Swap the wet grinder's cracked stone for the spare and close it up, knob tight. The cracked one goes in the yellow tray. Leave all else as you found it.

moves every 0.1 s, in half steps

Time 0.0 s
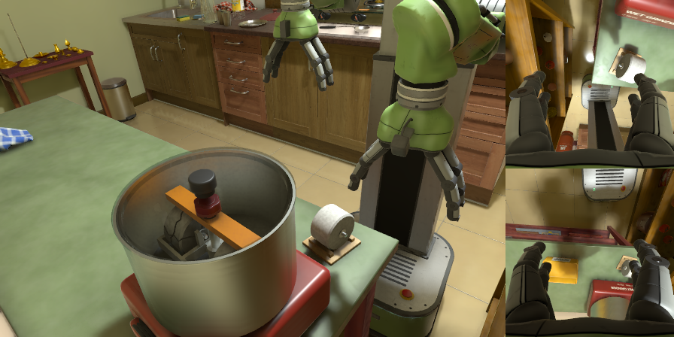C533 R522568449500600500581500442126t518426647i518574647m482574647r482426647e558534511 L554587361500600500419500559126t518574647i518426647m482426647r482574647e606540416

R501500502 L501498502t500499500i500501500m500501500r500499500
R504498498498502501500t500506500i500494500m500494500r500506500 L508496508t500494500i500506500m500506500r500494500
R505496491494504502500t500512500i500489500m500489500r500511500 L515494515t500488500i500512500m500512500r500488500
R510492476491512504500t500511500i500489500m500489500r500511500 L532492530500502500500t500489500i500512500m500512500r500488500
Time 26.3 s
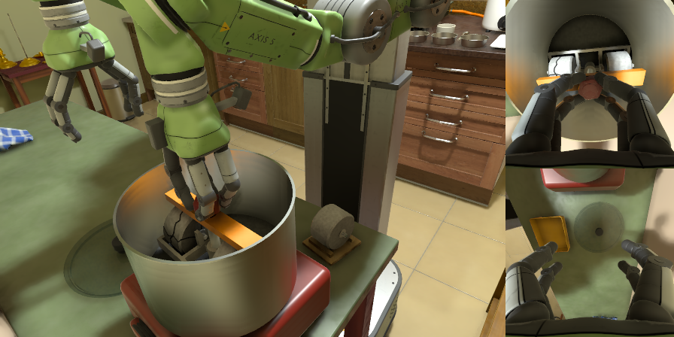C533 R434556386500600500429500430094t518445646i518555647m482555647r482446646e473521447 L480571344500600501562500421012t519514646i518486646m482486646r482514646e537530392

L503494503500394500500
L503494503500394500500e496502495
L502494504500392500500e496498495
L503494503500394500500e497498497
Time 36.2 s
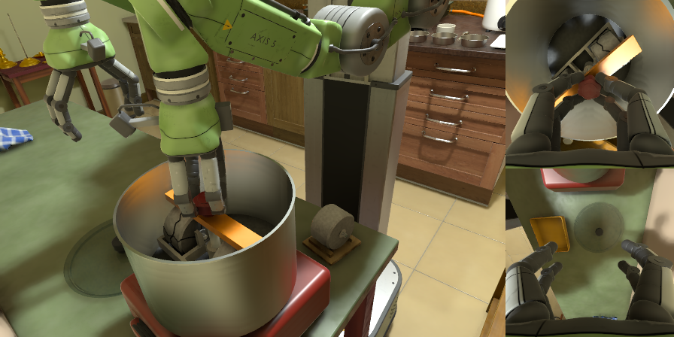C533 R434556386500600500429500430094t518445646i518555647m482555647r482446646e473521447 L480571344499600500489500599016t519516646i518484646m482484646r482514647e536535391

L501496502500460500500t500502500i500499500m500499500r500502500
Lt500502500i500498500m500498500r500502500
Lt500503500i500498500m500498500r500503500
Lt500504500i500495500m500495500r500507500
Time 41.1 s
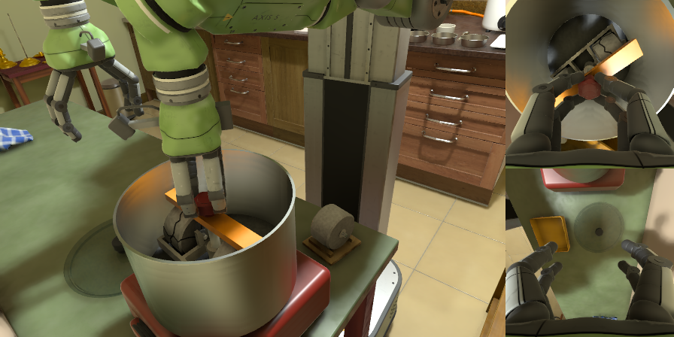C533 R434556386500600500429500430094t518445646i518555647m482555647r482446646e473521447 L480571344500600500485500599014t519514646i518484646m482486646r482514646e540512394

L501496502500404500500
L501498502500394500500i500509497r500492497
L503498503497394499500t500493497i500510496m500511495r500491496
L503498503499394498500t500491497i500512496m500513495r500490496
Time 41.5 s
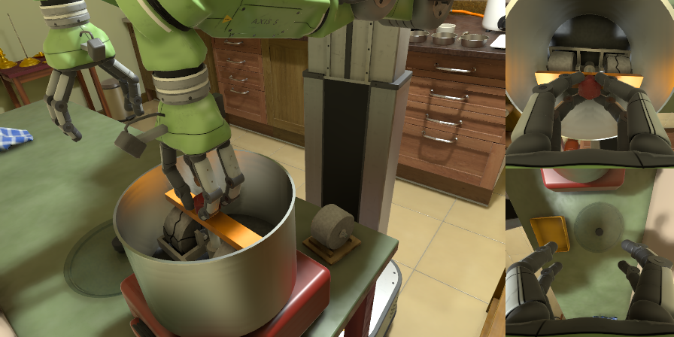C533 R434556386500600500429500430094t518445646i518555647m482555647r482446646e473521447 L480571344500600500422500562015t519515646i518484646m482486646r482514646e540516394

L501498502500394500500t500491496i500512495r500489496
L503496501500394500500
L503496501500394500500
L503496501500392500500
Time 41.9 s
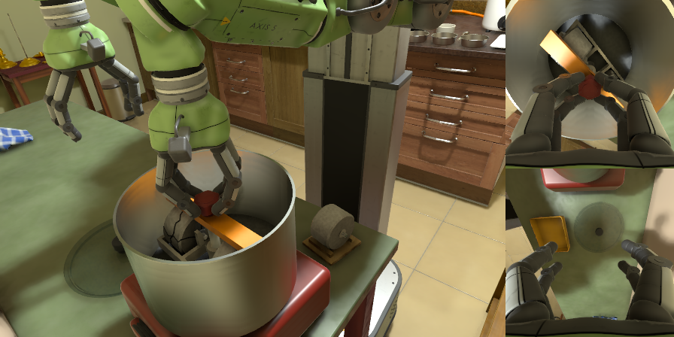C533 R434556386500600500429500430094t518445646i518555647m482555647r482446646e473521447 L480571344500600500401500487014t519514646i518485646m482486646r482514646e539521393

L503496501498392501500
L503496501498392501500
L503496503500394500500
L503496501502394499500
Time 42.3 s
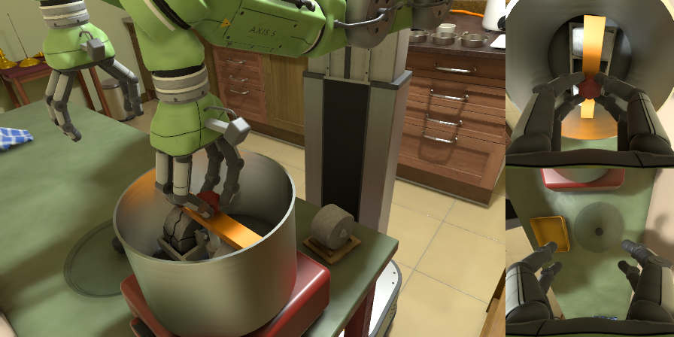C533 R434556386500600500429500430094t518445646i518555647m482555647r482446646e473521447 L480571344500600500441500420014t519514646i518485646m482487646r482514646e538525393

L503496501500394500500
L503496503500394500500
L503496503500394500500
L503496503500394500500e493506494
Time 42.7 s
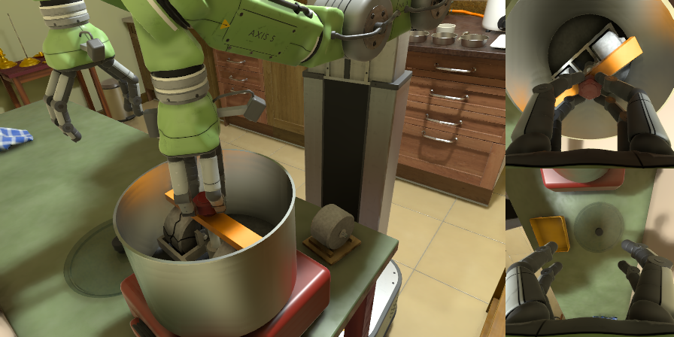C533 R434556386500600500429500430094t518445646i518555647m482555647r482446646e473521447 L480571344500600500516500401014t519514646i518485646m482486646r482514646e537530392

L503496503500394500500e496498495
L503496503502394499500
L503496503502392499500e495502493
L503496503500392500500e498498494
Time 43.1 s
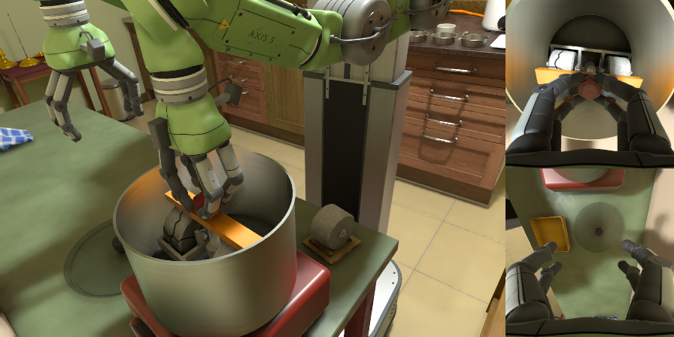C533 R434556386500600500429500430094t518445646i518555647m482555647r482446646e473521447 L480571344500600501582500443014t519514646i518485646m482486646r482514646e537531391

L503496503500394500500e498496496
L503496503500394500500e498498496
L502496504500394500500e498500496
L502496504500394500500e498500496
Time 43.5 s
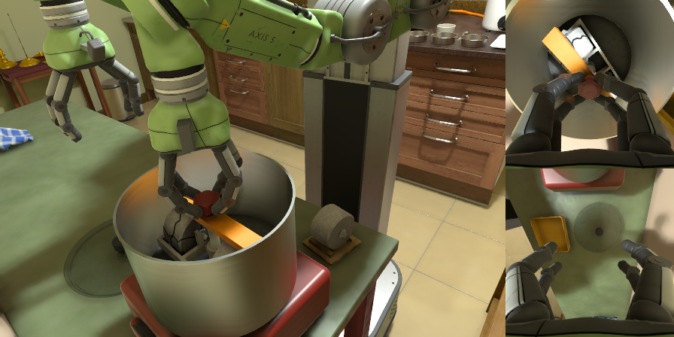C533 R434556386500600500429500430094t518445646i518555647m482555647r482446646e473521447 L480571344500600500598500520014t519514646i518485646m482486646r482514646e537531392

L502496504500394500500e498498496
L502496504500394500500e499498498
L502496504500394500500e499500498
L502496504498392501500
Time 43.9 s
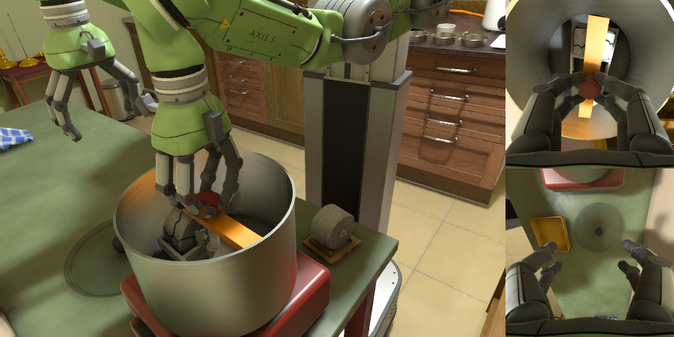C533 R434556386500600500429500430094t518445646i518555647m482555647r482446646e473521447 L480571344500600500563500578014t519514646i518485646m482486646r482514646e537531392

L502496504498392501500
L502496504501394502500
L503496503501418502500
L501494502500460500500
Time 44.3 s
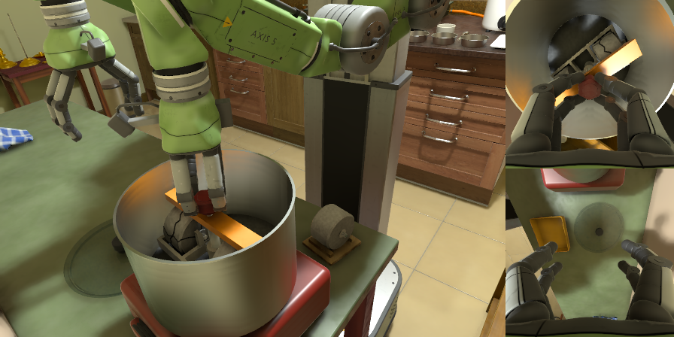C533 R434556386500600500429500430094t518445646i518555647m482555647r482446646e473521447 L480570344499600500489500599014t519514645i518485646m482486646r482514646e536534391

L501492502
Lt499493497i500510496m500510496r500492496
Lt499494498i500507498m500507497r500494498
hold
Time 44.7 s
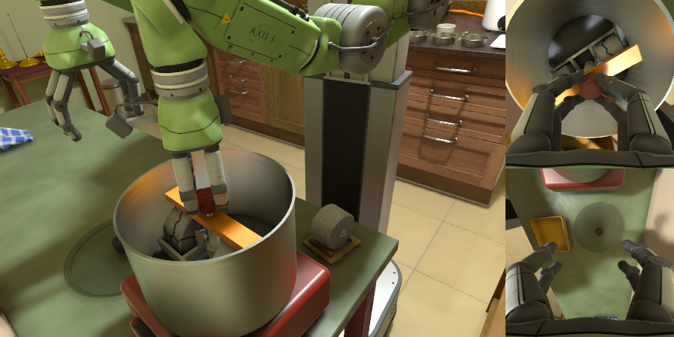C533 R434556386500600500429500430094t518445646i518555647m482555647r482446646e473521447 L480570344500600500480500598014t519514646i518485646m482486646r482514646e536534391

hold
L503492501500504500500i500508497
L503480501500512500500
L503454503499520503500
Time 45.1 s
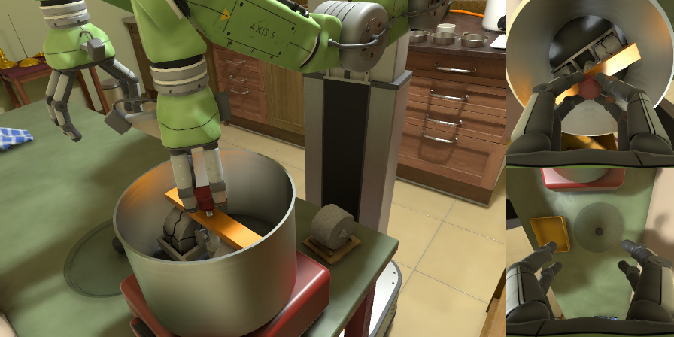C533 R434556386500600500429500430094t518445646i518555647m482555647r482446646e473521447 L480568344500600500484500599014t519514646i518485646m482486646r482514646e536532391

L506432510495526504500
L517436541494528507500
L530456572492530508500
L539478592491530510500t499493497i500509497m500510497r500492497
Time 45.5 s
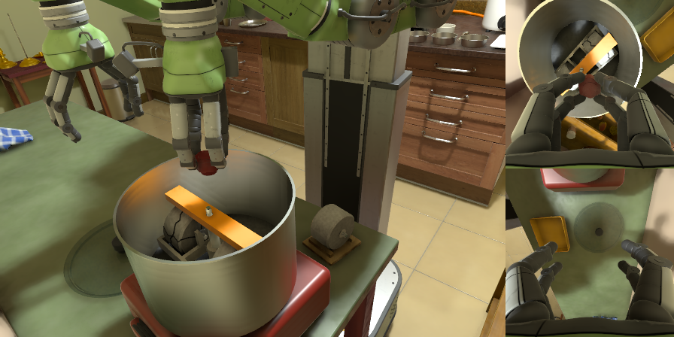C533 R434556386500600500429500430094t518445646i518555647m482555647r482446646e473521447 L482557349495600497501503600013t519514646i518485646m482486646r482514646e542526398

L543496601491530510500t499492497i500510496m500511496r500490496
L543510603494530507500i500511496m500512496r500489496
L542522600496530502500m500512495
L538544590500532496500
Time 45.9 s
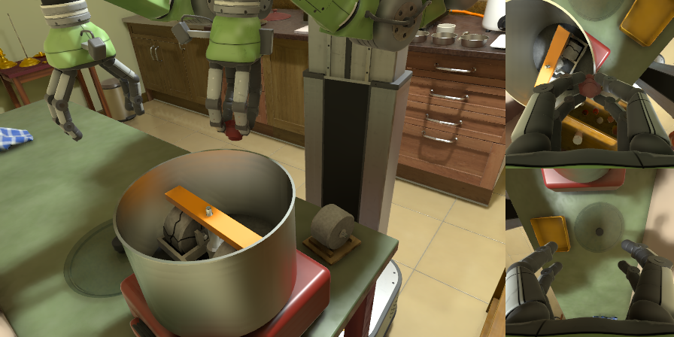C533 R434555386500600500429500430094t518445646i518555647m482555647r482446646e473521446 L492557373487599492526511596012t519514646i518486645m482487646r482514646e557533413

L531566580504534490500
L525584565507532486500e534530525
Re499498498 L520596552506530484500e527534517
L518602542505530487500t499495498i500505498m500507498r500494498
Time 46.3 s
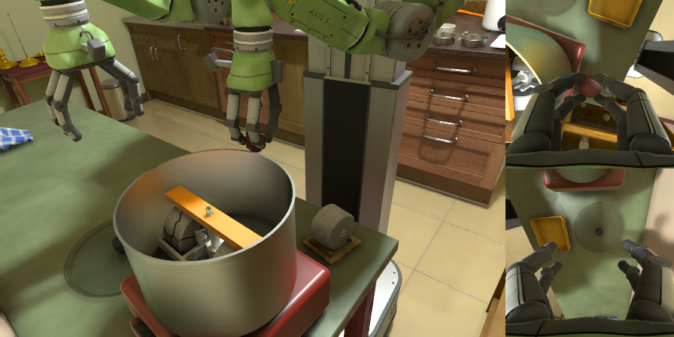C533 R434556386500600500429500430094t518445646i518555647m482555647r482446646e473521446 L498574388495600497549505587012t519514646i518486645m482487646r482514646e566541419

L516602539506530489500
L516600539504530494500t499493497i500507498m500508497r500492497
L518602538501528497500t499492497i500509497m500511496r500491497
L516602539500526500500t499491496i500511496m500512495r500489496
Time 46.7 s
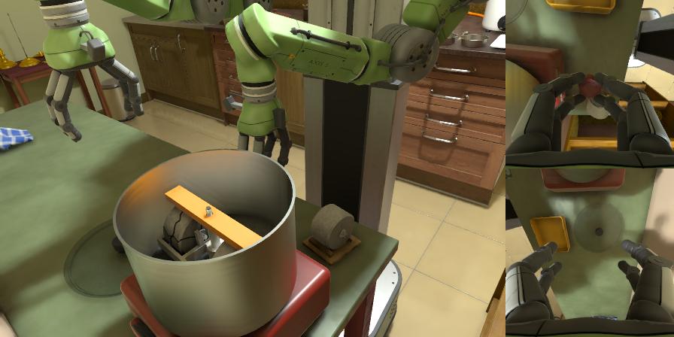C533 R434556386500600500429500430094t518445646i518555647m482555647r482446646e473521446 L500594395500600500566500575013t519514645i518485646m482486646r482514646e571552422

L516602537501526502500e536528513
L512600529501522502500
L512596523501516502500
L507574512501510502500
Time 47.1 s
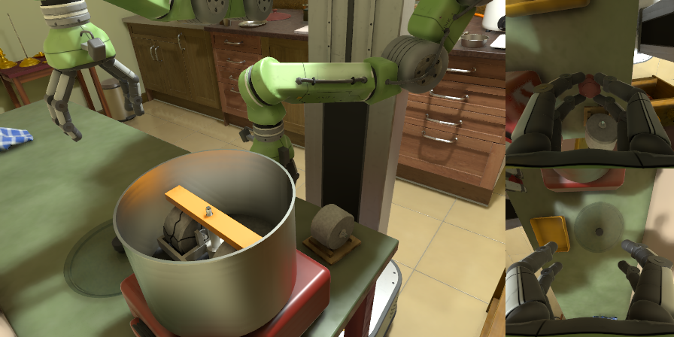C533 R434555386500600500429500430094t518445646i518555647m482555647r482446646e473521446 L503616402500600500578499563012t519513645i518486646m482487646r482514646e577558424

L502550504
L500530500
L502518499t500494497i500508497m500509496r500493497
L503510501t500498499i500503499m500503499r500497499
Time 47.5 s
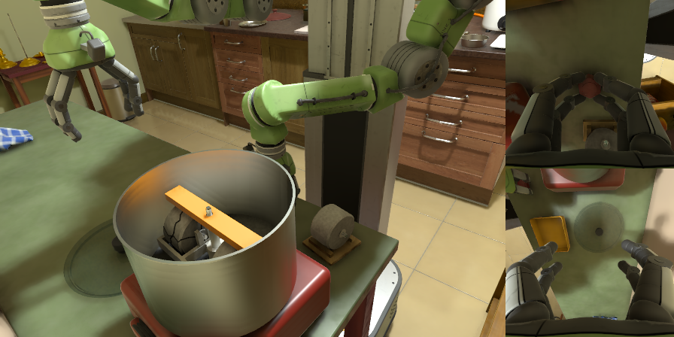C533 R434556386500600500429500430094t518445646i518555647m482555647r482446646e473521446 L504627403500600501580499560012t519513645i518485646m482487646r482514646e578560424

Lt500501500i500499500m500499500r500501500
L503504501i500498500m500498500r500501500
L503506501t499502500i500498500m500498500r500502500
Lt499503500i500497500m500497500r500503500
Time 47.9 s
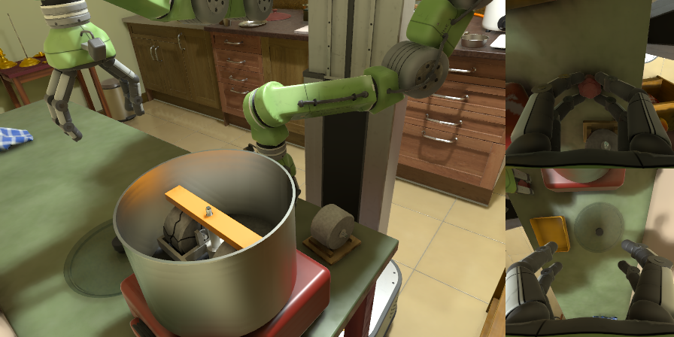C533 R434555386500600500429500430094t518445646i518555647m482555647r482446646e473521446 L504627403499600501580500560014t519515645i518484645m482486645r482515646e578560424

L503506501t499507501i500493501m500492501r500507501
L503506501t499509501i500491501m500490501r500509501
Lt500508501i500492501m500491501
Lt500503501i500497501m500497501r500503501
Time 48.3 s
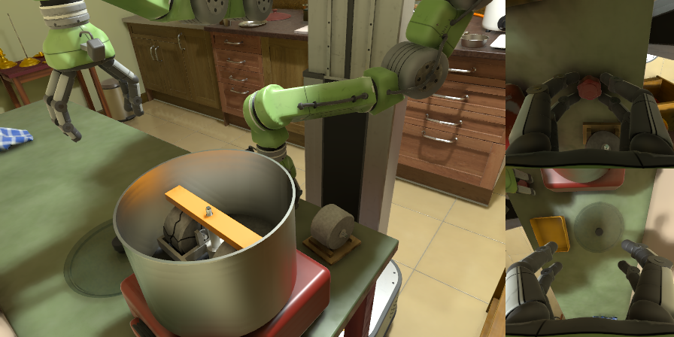C533 R434556386500600500429500430094t518445646i518555647m482555647r482446646e473521446 L504629403500600501580500560032t518524646i518476646m482477646r482523646e578561424

hold
Lt500499500i500502500
Lm500501500
Li500501500
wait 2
L500498500
hold
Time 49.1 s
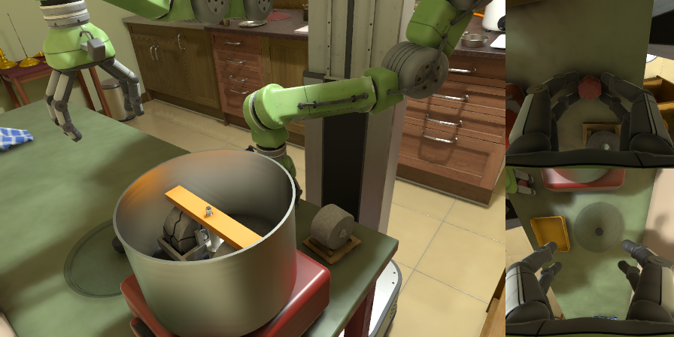C533 R434556386500600500429500430094t518445646i518555647m482555647r482446646e473521446 L504628403500600501580500560031t518524647i518476647m482476647r482524647e578561424

hold
L501500502
hold
L501492502e497484499
L501478502e500482500
L501456502
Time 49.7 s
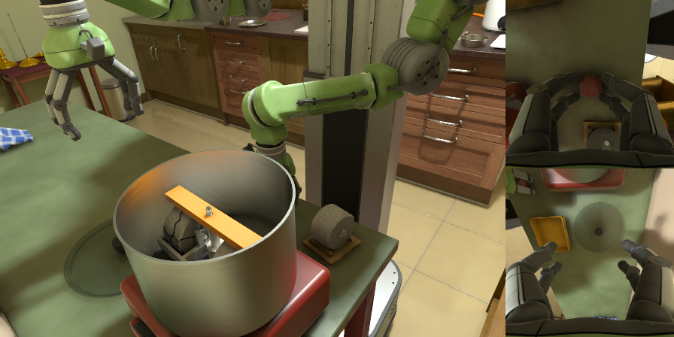C533 R434555386500600500429500430094t518445646i518555647m482555647r482446646e473520447 L503626403500600501580500560031t518524647i518476647m482476647r482524647e577558424

L503432501500498500500
L500408496t500503500i500496500m500497500r500503500
L496400486499496498500
L491398480499496498500i500497500
